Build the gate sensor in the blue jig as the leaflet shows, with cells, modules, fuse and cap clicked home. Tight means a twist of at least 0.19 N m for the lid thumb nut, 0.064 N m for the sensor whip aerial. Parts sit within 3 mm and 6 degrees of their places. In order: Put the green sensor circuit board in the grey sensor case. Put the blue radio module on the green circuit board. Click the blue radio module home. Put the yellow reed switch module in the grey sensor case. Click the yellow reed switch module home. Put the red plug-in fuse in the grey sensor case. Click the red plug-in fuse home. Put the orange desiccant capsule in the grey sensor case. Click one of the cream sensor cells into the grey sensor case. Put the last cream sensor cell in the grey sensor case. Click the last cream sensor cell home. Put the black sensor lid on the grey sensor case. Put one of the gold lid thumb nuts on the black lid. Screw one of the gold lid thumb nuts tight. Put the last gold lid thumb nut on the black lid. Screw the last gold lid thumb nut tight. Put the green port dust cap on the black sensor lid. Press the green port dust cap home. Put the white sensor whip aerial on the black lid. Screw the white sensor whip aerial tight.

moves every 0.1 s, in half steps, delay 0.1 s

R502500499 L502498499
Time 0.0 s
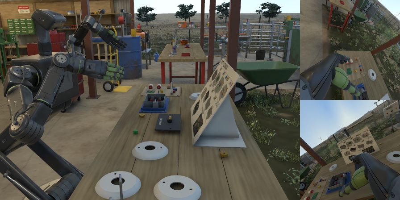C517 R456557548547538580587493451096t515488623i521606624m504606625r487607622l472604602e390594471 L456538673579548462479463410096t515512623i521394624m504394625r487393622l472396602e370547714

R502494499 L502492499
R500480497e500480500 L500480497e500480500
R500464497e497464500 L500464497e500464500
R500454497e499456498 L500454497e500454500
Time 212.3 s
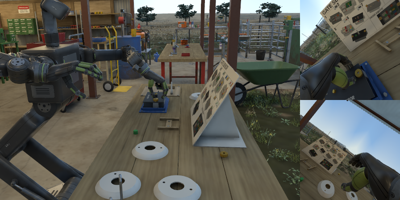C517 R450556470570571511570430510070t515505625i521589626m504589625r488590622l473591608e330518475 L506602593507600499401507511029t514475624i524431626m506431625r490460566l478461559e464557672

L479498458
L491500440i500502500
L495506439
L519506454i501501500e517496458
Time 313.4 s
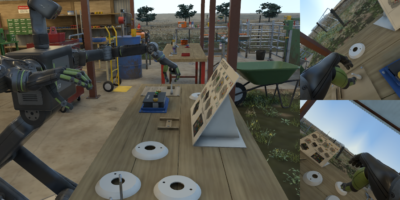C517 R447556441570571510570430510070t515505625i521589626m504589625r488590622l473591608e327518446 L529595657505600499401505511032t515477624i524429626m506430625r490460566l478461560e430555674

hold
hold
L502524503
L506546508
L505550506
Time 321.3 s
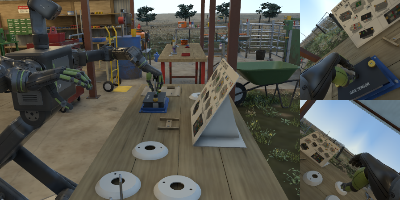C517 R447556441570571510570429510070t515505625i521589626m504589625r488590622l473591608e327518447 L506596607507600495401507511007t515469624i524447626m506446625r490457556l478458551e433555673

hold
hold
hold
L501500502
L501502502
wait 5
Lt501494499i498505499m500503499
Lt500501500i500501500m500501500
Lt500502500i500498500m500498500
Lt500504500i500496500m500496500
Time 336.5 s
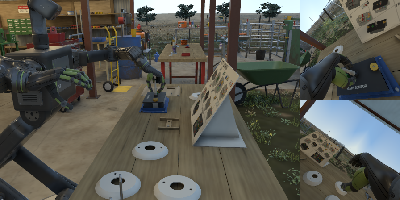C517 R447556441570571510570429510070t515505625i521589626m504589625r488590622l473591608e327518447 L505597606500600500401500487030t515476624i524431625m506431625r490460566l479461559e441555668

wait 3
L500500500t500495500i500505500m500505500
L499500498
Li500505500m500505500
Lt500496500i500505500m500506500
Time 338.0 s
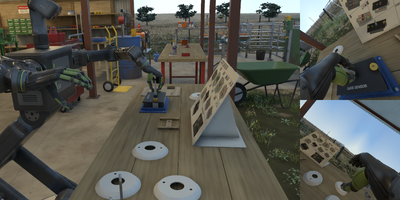C517 R447556441570571510570430510070t515505625i521589626m504589625r488590622l473591608e327518447 L505597606500600500401499487009t515467624i524444626m506443625r490460565l479461559e441555668

Lt501485495i498506497m500507497r500500497
Lr500500497l501499497
Lr500500497
L502500503r500500497l500500498
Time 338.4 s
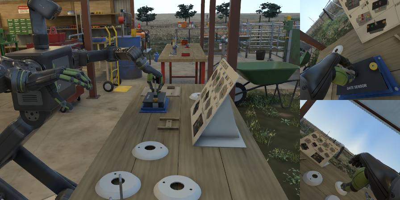C517 R447556441570571510570429510070t515505625i521589626m504589625r488590622l473591608e327518447 L505597606500600500401500487008t515466624i524443625m506443625r490460561l480461555e441555668

Lr500500497l500500498
hold
Lt501485495r500499497l500499498
Li499507498
L501500502502508499500t501484495i499508498
L501500502502520499500t502482494i498509497m499509496r499499499l500499499
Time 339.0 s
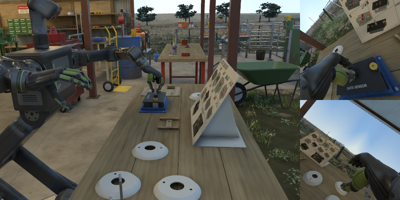C517 R447556441570571510570429510070t515505625i521589626m504589625r488590622l473591608e327518447 L505597606500600500401500488008t515466624i524443625m506444625r491459557l479460552e440555668

L501500502500530500500t502480492i498510496m499510495
L501500502500534500500t501480493r499499499
L501500502500534500500r500498499l500499499
L502500499500534500500t499481493i497510496m500508496
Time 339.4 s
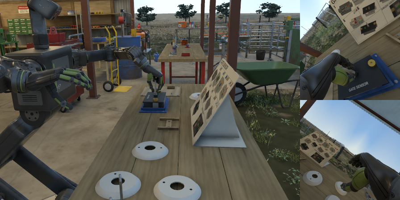C517 R447556441570571510570429510070t515505625i521589626m504589625r488590622l473591608e327518447 L505597606500600501400500509006t517465624i525443625m505445625r490458556l478459551e436555671

L502500499500534500500t498484494i497509497m500506497
L502500499498534501500t496486495i498508497m500505497
L502500499498534501500t496484494i498510496m500506497
L502500499500534500500t495482493i498512495
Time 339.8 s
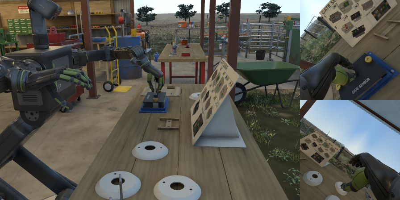C517 R447556441570571510570429510070t515505625i521589626m504589625r488590622l473591608e327518447 L505597607500600500405500531006t518465624i524442626m505445625r490457556l478458551e434555672

L500500500500534500500t495481493m500506497
L499500498500534500500e497496502
L500500497500528500500t494482493
hold
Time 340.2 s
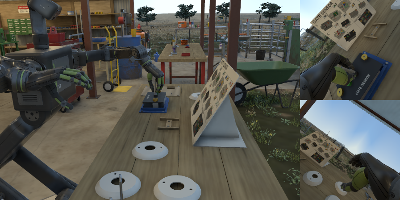C517 R447556441570571510570429510070t515505625i521589626m504589625r488590622l473591608e327518447 L505597607500600500415500553005t519464624i525443625m505446624r490457556l478458551e433555673

hold
Lt492482493m501506497
hold
Lt496491497i498506498m500503499
Lt500499500i499500500m499500500
Lt500502500i500498500m499498500
Lt500504500i500496500m500495500
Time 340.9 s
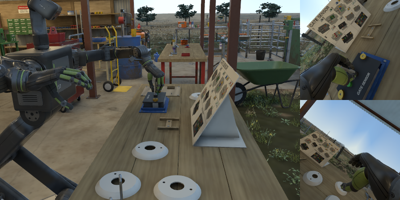C517 R447556441570571510570429510070t515505625i521589626m504589625r488590622l473591608e327518447 L505597606500600500418500558006t519465624i524442625m505446625r490457556l478458551e433555673

Lt498510500i500490500m500487500r500501502l500501501
Lt497511500m501486500r500504504l501502505
L501498502t497506500m501490500r500501505l500501504
Lt497501500i500498500m502497501r500501503l501502504
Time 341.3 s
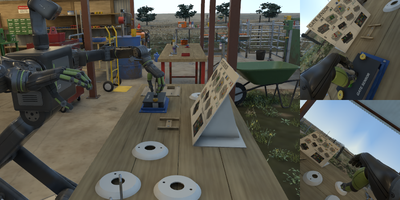C517 R447556441570571510570429510070t515505625i521589626m504589625r488590622l473591608e327518447 L505597606500600500419500558025t518474624i524433626m505434625r490458557l478459552e433555673

Lr500499505l500501504
Ll501501504
Ll500500503
Lr500500502
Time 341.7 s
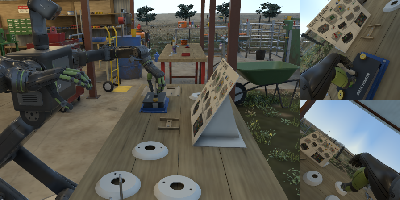C517 R447556441570571510570429510070t515505625i521589626m504589625r488590622l473591608e327518447 L505597606500600500419500558029t515475624i524431626m506431626r490459563l478461558e433555673

Ll500500501
L500500500r500501501
Lr500501501
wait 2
L501464502t500511500i499489500m500489500
L501426502
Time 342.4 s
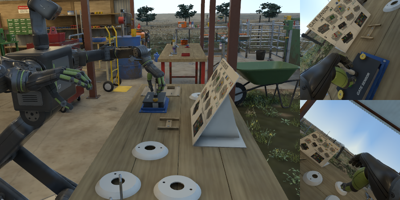C517 R447556441570571510570430510070t515505625i521589626m504589625r488590622l473591608e327518447 L505594607500600500419500558032t515476624i524429626m507429626r490460566l478461559e433555673

L501408502
L497414507499500496500
L490432524493496487500
L483452545486490478500
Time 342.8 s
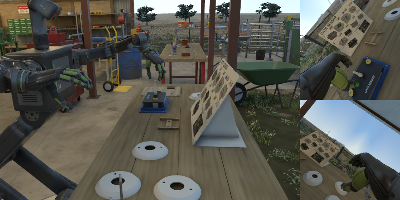C517 R447556441570571510570430510070t515505625i521589626m504589625r488590622l473591608e327518447 L505577609505600498418505557050t515486624i523420626m507420626r490460566l478461559e431551674

L480466554483488473500
L479474557483488470500
L481478556484488472500
L482476553483488473500
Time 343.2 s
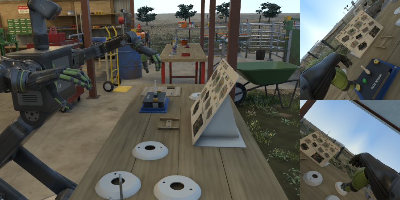C517 R447556441570571510570429510070t515505625i521589626m504589625r488590622l473591608e327518447 L501571619524596489417526549050t515486624i523420626m507420626r490460566l478461559e416551680

L483476552483490473500
L483478552483490473500e407500508
L483478555484488472500e411504503
L484480549486488473500e420506499
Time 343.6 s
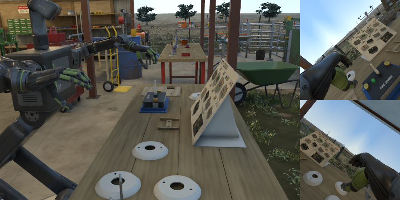C517 R447556441570571510570429510070t515505625i521589626m504589625r488590622l473591608e327519447 L497565632548586480422552535050t515486624i523420626m507420626r490460566l478461559e391551683

L492486530490494483500
hold
hold
hold
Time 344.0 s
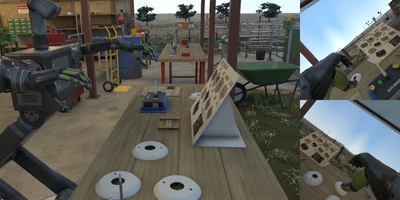C517 R447556441570571510570429510070t515505625i521589626m504589625r488590622l473591608e328519446 L496563635555581477426559531050t515486624i523420626m507420626r490460566l478461559e385551683

L500500500
hold
hold
hold
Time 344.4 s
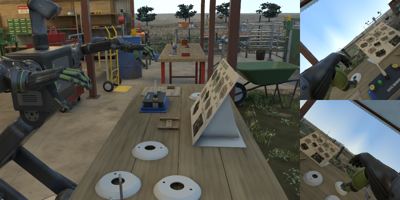C517 R447556441570571510570429510070t515505625i521589626m504589625r488590622l473591608e328518447 L495563636555581478425559531050t515486624i523420626m507420626r490460566l478461559e384551683

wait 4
L503500498
hold
hold
L503498498
hold
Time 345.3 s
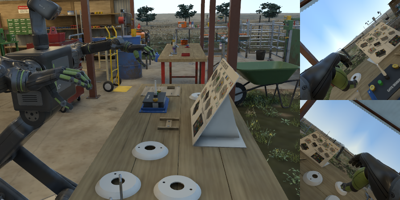C517 R447556441570571510570429510070t515505625i521589626m504589625r488590622l473591608e328518447 L496563635555581478425559531050t515486624i523420626m507420626r490460566l478461559e385551683

L502500499
hold
hold
hold
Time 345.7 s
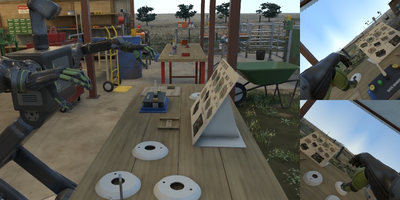C517 R447556441570571510570429510070t515505625i521589626m504589625r488590622l473591608e328518447 L496563635555581478425559531050t515486624i523420626m507420626r490460566l478461559e385551683

hold
hold
hold
hold
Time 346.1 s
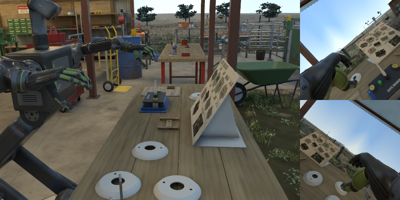C517 R447556441570571510570429510070t515505625i521589626m504589625r488590622l473591608e328518447 L496563635555581478425559531050t515486624i523420626m507420626r490460566l478461559e385551683

done
